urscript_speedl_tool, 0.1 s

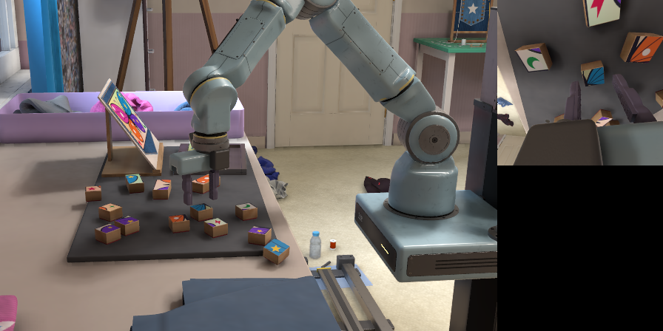R -69 424 1188, 0 100 0, -83 0 -56, 44. Camera 482, 0 30 96, 100 -1 0

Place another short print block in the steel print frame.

speedl(in_tool([-0.006, 0.005, 0.042, -0.01, 0.00, -0.03]), a=5)
rq_move(99)
